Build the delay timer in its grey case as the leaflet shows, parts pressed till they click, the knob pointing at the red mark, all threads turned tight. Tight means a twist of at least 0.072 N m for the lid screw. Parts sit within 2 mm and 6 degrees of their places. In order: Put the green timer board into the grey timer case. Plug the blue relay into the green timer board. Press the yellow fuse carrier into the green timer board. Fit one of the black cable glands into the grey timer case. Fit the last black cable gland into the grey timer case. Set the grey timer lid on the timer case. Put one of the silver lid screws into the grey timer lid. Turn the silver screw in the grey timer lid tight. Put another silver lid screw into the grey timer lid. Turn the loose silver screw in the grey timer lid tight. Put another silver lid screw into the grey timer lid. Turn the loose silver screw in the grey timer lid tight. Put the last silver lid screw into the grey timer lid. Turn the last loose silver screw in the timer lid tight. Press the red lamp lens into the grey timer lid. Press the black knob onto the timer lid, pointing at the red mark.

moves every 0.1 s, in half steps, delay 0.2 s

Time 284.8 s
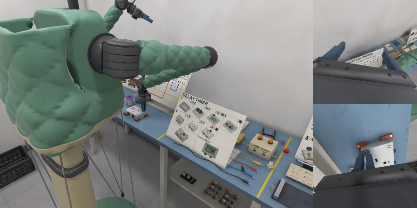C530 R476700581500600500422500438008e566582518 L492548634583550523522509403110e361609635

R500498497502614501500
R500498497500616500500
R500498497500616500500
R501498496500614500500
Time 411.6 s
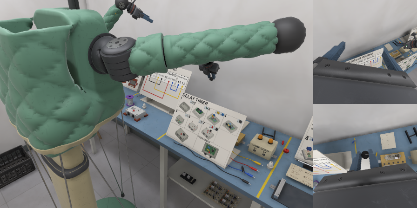C530 R583626560536581546579500439022e601534424 L493548633583550523522509403110e361610635

R383498525500470500500e500498564
R382498522500470500500e499498565
R384498520502470501500e495498570
R385498522502470501500e492498576
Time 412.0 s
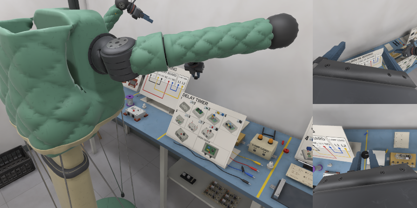C530 R559626566525581552590499457022e601532436 L492548634583550523522509403110e361610635

R385496522500472500500e491498580
R382498522499470502500e488498583
R386498520499470502500e487500579
R385498522502470501500e483500583
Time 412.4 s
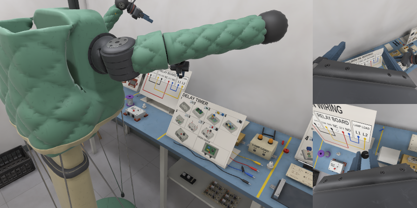C530 R534626571514581557597499477022e599531451 L492548634583550523522509403110e361610635

R387500520502470501500e479502588
R393508518500470500500e479506585
R399518515500470500500e480512581
R407530512502470501500e475522577
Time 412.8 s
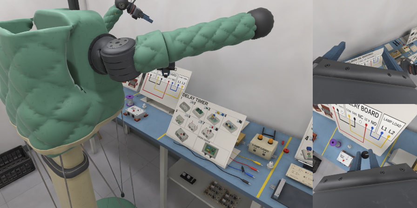C530 R510626576501581558600500499022e595531469 L492548634583550523522509403110e361610635

R416536511502470501500e478524571
R424550511500470500500e477536568
R428558509500470500500e476542567
R439572505502470501500e478546558
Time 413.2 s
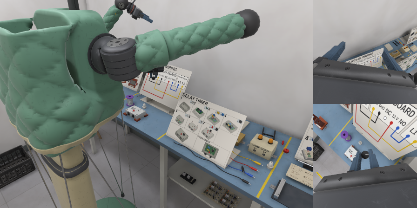C530 R491634579488581557598500521022e590536484 L492548634583550523522509403110e361610635

R448578505502470501500
R453592502500468500500
R459598501500470500500e485586535 Le504506498
R463604500500470500500e489606522
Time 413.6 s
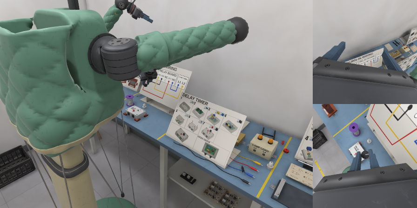C530 R479650581476581553591500542022e586547495 L492548634583550523522509403110e361610635

R466606499500470500500e485596524
R469598499500470500500e480586523
R470584500502474501500e478564526
R476568497502480501500e476538530
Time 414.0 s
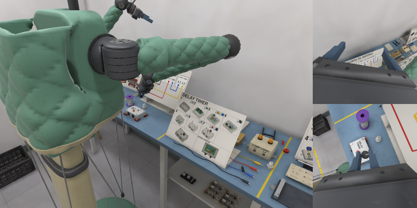C530 R471672582464582546579500562022e583568499 L492548634583550523522509403110e361610635

R483550498500486500500e477516533
R489532498500492500500e482506527
R491526498500496500500e484510521
R494518498
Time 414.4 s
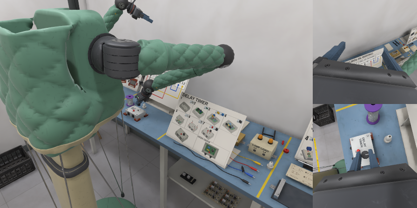C530 R466686583458581541570500572022e579575503 L492548634583550523522509403110e361610635

R494512498
R495506496
hold
R500498497
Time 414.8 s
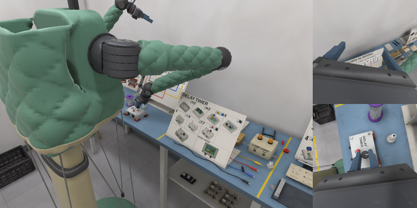C530 R465690583458581540569500572022e578579504 L492548634583550523522509403110e361610635

hold
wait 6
R501498496
hold
hold
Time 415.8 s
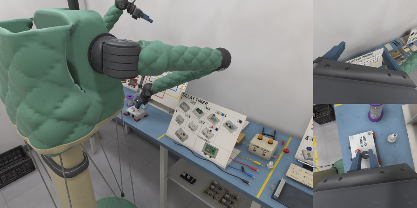C530 R465691583458581540569500572022e578579504 L492548634583550523522509403110e361610635

hold
R498504496500498500500
R500510494500496500500e495506506
R501512496500496500500e496512502
R501510496e496518499
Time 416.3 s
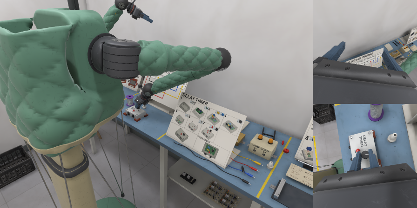C530 R465692582457581539568500573022e578580503 L492548634583550523522509403110e361610635

R500508497e495512503
R498508496e495502509
Re494494513
hold
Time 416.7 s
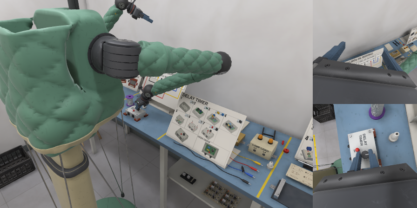C530 R465694582457581539568500574022e579583502 L492548634583550523522509403110e361610635

hold
hold
hold
R500504497
hold
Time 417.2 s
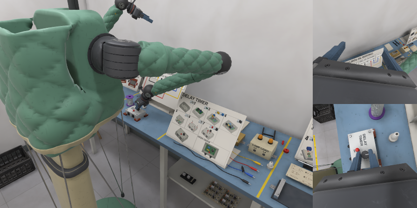C530 R465694582457581539568500574022e579583502 L492548634583550523522509403110e361610635

R501504498
R500504500
R497504500
R496504499
R495504496
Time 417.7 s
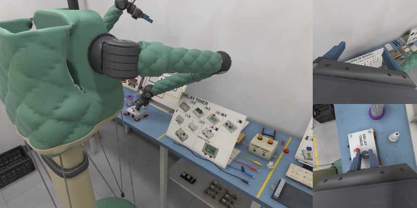C530 R465694583456581539567501574022e578582502 L492548634583550523522509403110e361610635

R495504493
R497504492
R498502493
R502496494
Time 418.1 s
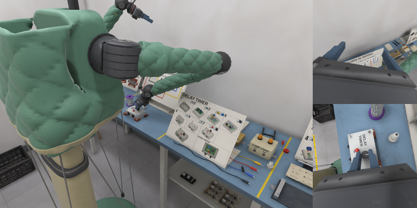C530 R465694582457581539568500574022e578584502 L492548634583550523522509403110e361610635

hold
hold
R498498499
hold
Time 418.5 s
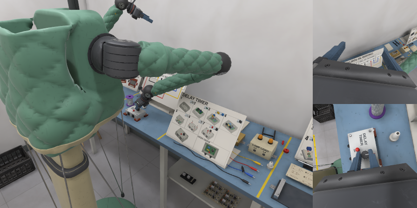C530 R465694582457581539568500574022e579584502 L492548634583550523522509403110e361610635

hold
R500498497
hold
hold
R500504497
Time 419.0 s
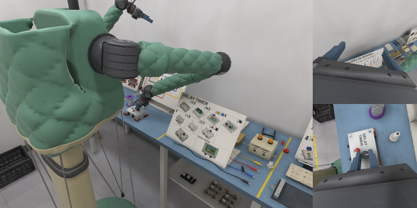C530 R465694583457581539568500574022e578584502 L492548634583550523522509403110e361610635

R498510496
R498516496
R498516496
R500520497
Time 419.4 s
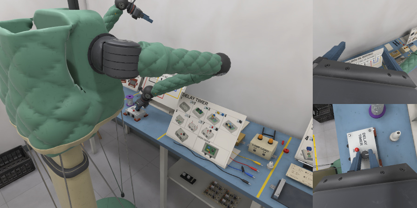C530 R465696583457581539568500574022e578585502 L492548634583550523522509403110e361610635

R500522497
R500524497
hold
hold
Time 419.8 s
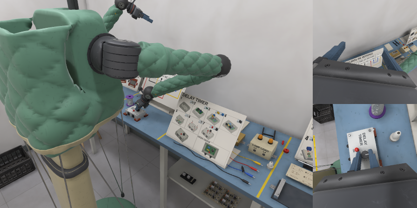C530 R465696583456580540567500574022e578587501 L492547633583550523522509403110e361610635

hold
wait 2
R498512496
R498500496e490486520
R498492496e493476520
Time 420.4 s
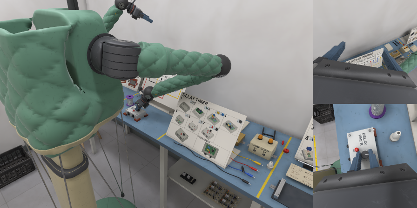C530 R465696583456580540567500574022e578587501 L492548634583550523522509403110e361610635

R498484496
R498484496
hold
hold
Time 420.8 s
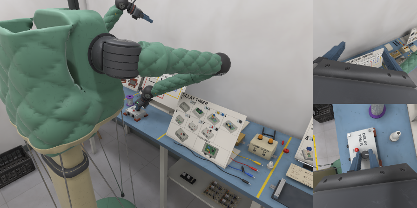C530 R465695583457581539568501574023e578584502 L492548634583550523522509403110e361610635

hold
hold
R500502497
R500506497
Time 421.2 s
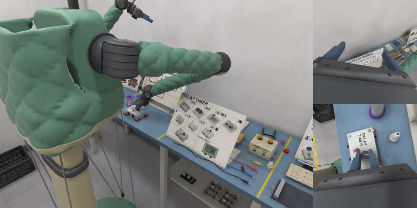C530 R465694583457581539568500574022e578584502 L492547634583550523522509403110e361610635

R500508494
R500506494
hold
hold
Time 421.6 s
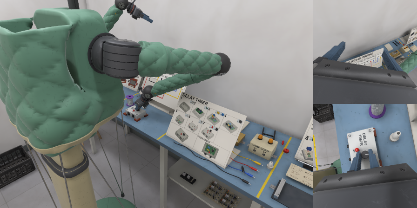C530 R465696583457581539568500574022e578586501 L492548634583550523522509403110e361610635

hold
hold
R500500497500500500510
R500500497500500500506
hold
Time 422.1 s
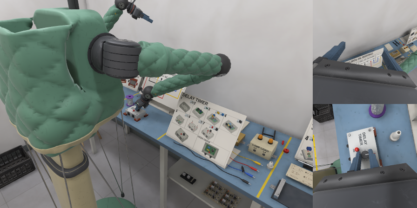C530 R465696582457581539568500574023e578586501 L492548634583550523522509403110e361610635

hold
R498490496
R498476496
R504452493e505450512 L500496494
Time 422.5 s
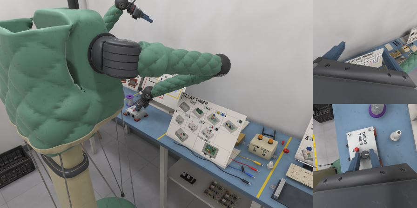C530 R465696582457581539568500574029e578586501 L492548634583550523522509403110e361610635

R512428486e513426506
R520410480e521410494
R524400473e521400489
R525402471500500500531e519400485
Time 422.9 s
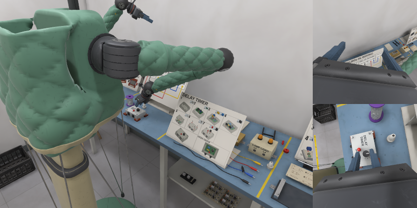C530 R467683581457581539568500574029e582574499 L492548634583550523522509403110e361610635

R524406473e516400485 Le503504497
R521416476
R516434482
R512450486
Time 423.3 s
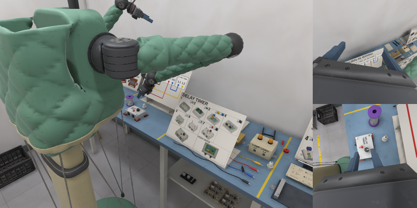C530 R472663575457581540568500573056e587555493 L492548633583550523522509403110e361609635

R506468490e499450502
R502482491e492468509
Re495478509
hold
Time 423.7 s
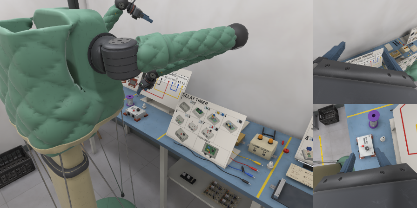C530 R474656574457581540568500573060e588547491 L492548634583550523522509403110e361610635

hold
hold
hold
hold
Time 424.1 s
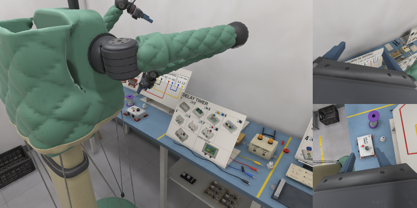C530 R475656574457581539568500574060e588547491 L492548634583550523522509403110e361610635

hold
hold
hold
hold
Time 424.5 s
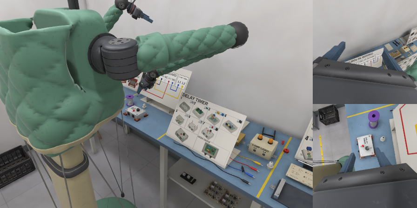C530 R474656574457581539568500574060e588547491 L492548634583550523522509403110e361610635

hold
hold
